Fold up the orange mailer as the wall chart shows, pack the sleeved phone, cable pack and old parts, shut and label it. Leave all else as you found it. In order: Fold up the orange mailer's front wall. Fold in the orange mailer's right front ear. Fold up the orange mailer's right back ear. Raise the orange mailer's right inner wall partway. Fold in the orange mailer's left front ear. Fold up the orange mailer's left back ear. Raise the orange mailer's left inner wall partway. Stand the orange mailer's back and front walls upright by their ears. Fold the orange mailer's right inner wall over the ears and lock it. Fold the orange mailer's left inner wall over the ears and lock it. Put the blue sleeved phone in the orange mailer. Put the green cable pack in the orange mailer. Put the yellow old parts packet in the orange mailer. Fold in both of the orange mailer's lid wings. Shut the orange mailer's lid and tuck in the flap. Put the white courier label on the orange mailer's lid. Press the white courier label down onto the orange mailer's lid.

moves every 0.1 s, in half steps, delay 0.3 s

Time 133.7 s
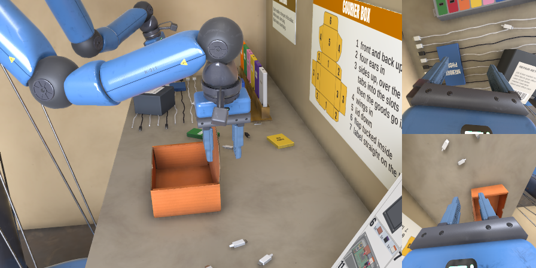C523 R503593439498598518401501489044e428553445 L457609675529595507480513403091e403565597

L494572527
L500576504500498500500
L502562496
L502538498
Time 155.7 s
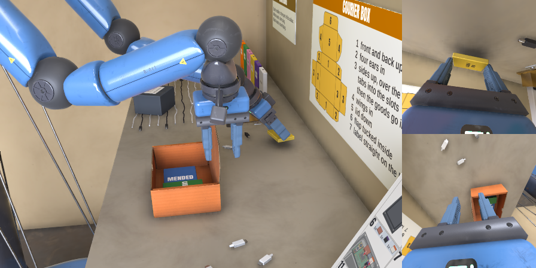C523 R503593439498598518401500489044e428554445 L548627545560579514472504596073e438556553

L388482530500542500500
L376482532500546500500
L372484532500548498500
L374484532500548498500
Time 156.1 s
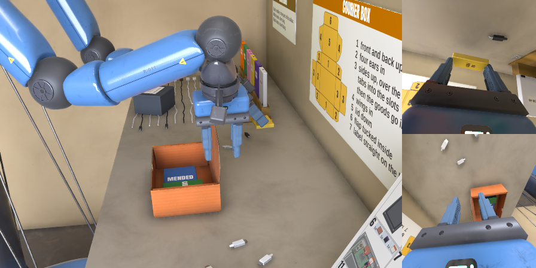C523 R503592439498598518401500489044e428554445 L532619549561579502492504600073e417567559

L376484528500548500500
L379488511500548500500
L386492480500548500500
L395496449500548500500
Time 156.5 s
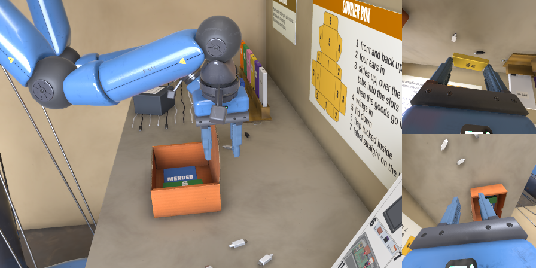C523 R503592439498598518401501489044e428554445 L505615556559578480527504596073e391573564

L405500426500548500500
L425500407500548500500
L460498391500548502500
L491498380500550502500
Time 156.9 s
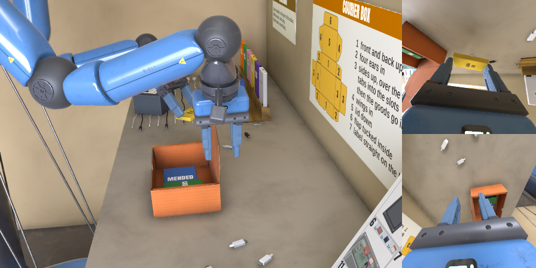C523 R503592439498598518401501489044e428554445 L480613552548578461559504581073e373572562

L514496374498550500500
L526494371498548500500
L528494371500548500500
L523504383500542500500
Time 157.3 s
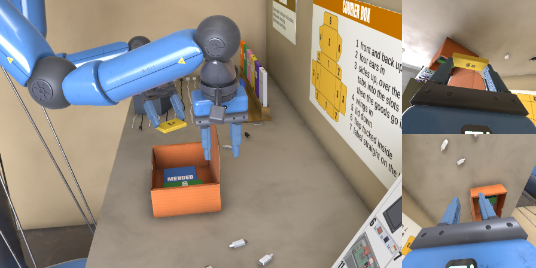C523 R502592439499598518401501489044e427554445 L470612529531579447584503554073e372572565

L518524410500532500500
L511550445500520500500
L506572477
L502576496
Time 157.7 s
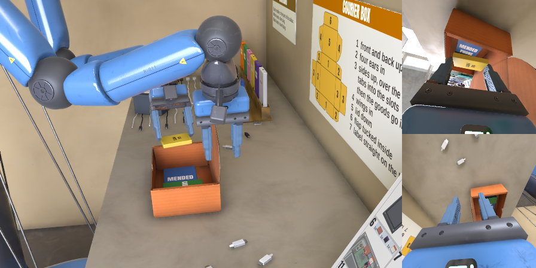C523 R503593439498598518401500489044e428554445 L475612502511579439597503522073e393573562

L502560502
L502538502500500500514
L500518500
hold
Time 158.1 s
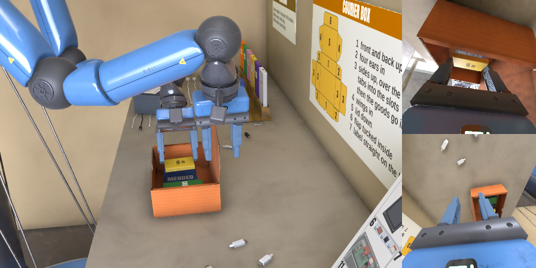C523 R503592439499598518401501489044e427554445 L477625495505579438599504513073e399572559

hold
hold
hold
hold
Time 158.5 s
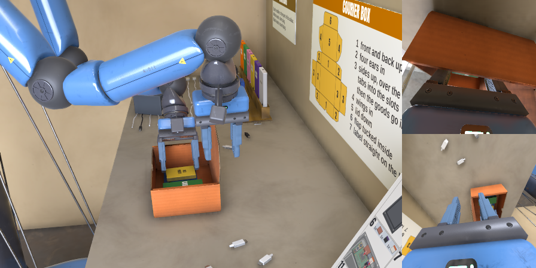C523 R503592439499598518401501489044e427554445 L477630495505579438599504513077e400572559

hold
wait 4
L498484500
L498464500
L500440500
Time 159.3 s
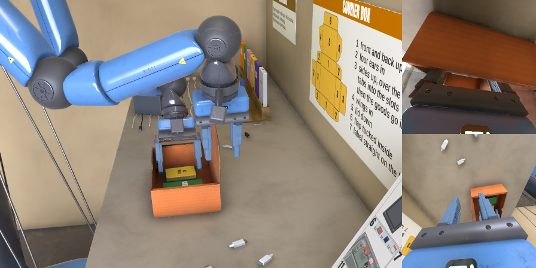C523 R503592439498598518401501489044e427554445 L477630495505579438599504513087e400572559

L500424500
L500434500
L500456498
L502478498
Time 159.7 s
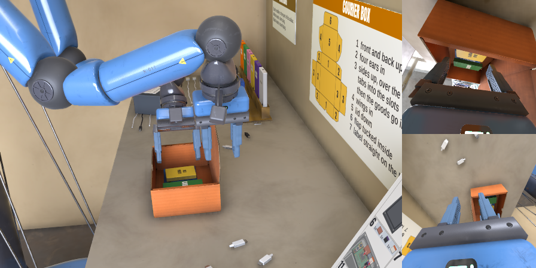C523 R503592439498598518401501489044e428554445 L477621495506579439599504513087e399572559

hold
hold
hold
hold
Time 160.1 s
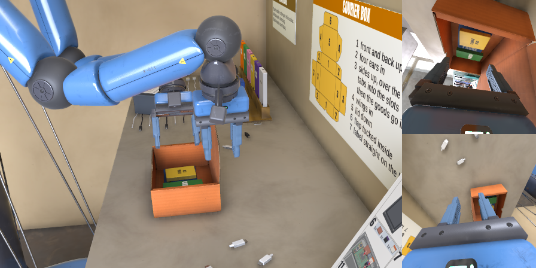C523 R503592439498598518401501489044e427554445 L477612495506579439599504513087e399572559

R500500500 L502500502 B499499501
R502500500 L504500502500502500500 B498497503
R504500500500502500500 L506498501 B496495505
R504498500 L508498501500502500500 B495493506
R504498500500502500500 L510500501500502500500 B494492507
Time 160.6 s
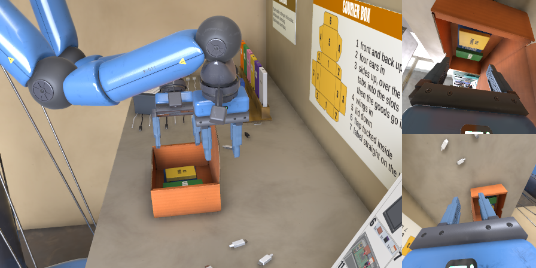C523 R503593439498598518401500489044e427554445 L477613495505579438599504513087e399572559

R506498497500504500500 L512500501500504500500 B493491508
R508500499500504500500 L514498503500504500500 B492490509
R508500499500504500500 L514500505500504500500 B492489510
R508498499500504500500 L516500504500504500500 B492488511
